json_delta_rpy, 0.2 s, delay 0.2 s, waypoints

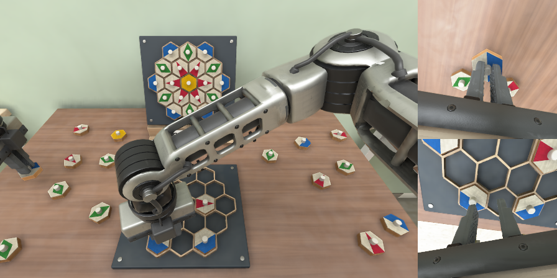R 279 61 64, 0 0 -100, 30 -95 0, 29. L 475 428 69, 1 0 -100, 100 1 1, 10. Base. Camera 121 -7 478, 71 -7 -70, -9 -100 0

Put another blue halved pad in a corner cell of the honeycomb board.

{"right": {"position": {"x": 7.0, "y": -98.6, "z": 5.7}, "rotation": {"roll": 0.2, "pitch": -0.1, "yaw": -13.2}}, "left": {"position": {"x": -9.0, "y": -92.3, "z": 13.3}, "rotation": {"roll": 0.0, "pitch": 0.1, "yaw": -0.6}, "grip": 0.00}, "base": {"forward": 0.2, "left": -0.1, "turn_left": 0.0}}
